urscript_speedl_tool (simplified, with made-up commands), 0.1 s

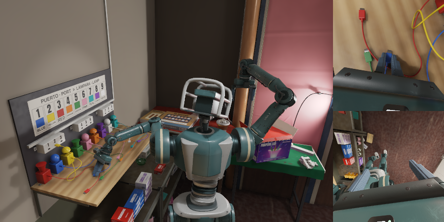R 463 413 1316, 0 100 0, 100 0 4, 110. L -414 811 1118, -40 82 -42, -72 0 69, 16. Base. Camera 827, 0 35 94, 100 0 0

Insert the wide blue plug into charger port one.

right: speedl(in_tool([0.000, 0.000, 0.000, 0.00, 0.00, 0.00]), a=5)
right: rq_move(0)
left: speedl(in_tool([0.081, -0.011, -0.114, 0.00, 0.00, 0.00]), a=5)
left: rq_move(255)
set_base([0.000, 0.000, 0.00])
